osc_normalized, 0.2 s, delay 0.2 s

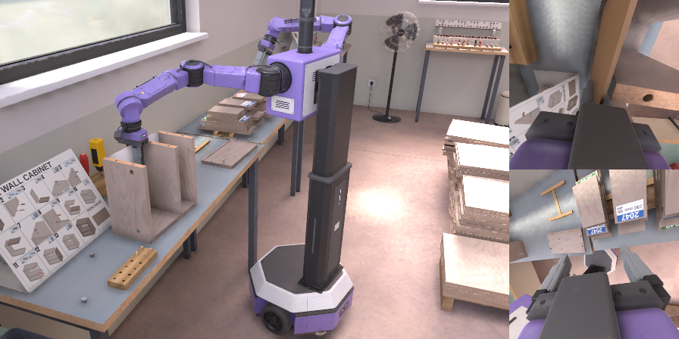R 463 -274 1172, 20 37 -91, 23 -92 -32, 94. L 297 731 1016, 0 -1 -100, -98 -19 0, 7. Base. Camera -877 1676 1663, 52 -74 -42, -82 -58 1

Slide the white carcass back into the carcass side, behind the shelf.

[0.000, 0.000, 0.000, 0.000, 0.000, 0.000, -1.00, 0.000, -0.005, -0.010, 0.000, 0.000, 0.000, 0.99, 0.000, 0.000, 0.000]
